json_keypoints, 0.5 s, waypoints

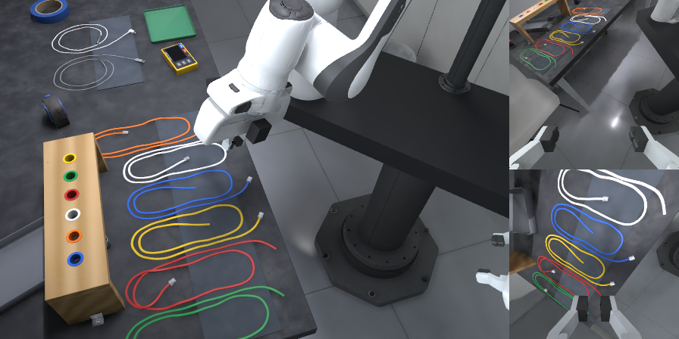R 506 -304 950, 29 -21 -93, -90 27 -34, 14. L 479 182 934, 4 -81 -59, -98 9 -19, 80. Camera 959 20 1579, -52 -32 -79, -53 85 1
{"right": {"points": [471.4, -278.6, 1062.1, 521.3, -308.5, 955.8, 491.1, -299.3, 944.4]}, "left": {"points": [473.8, 279.5, 1004.1, 429.8, 186.9, 924.1, 527.5, 177.8, 943.4]}}

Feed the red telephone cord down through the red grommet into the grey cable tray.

{"right": {"points": [539.3, -176.0, 988.6, 577.7, -218.7, 881.9, 545.2, -225.8, 878.3]}, "left": {"points": [473.6, 283.9, 1004.2, 429.4, 191.4, 924.2, 527.2, 182.3, 943.3]}}
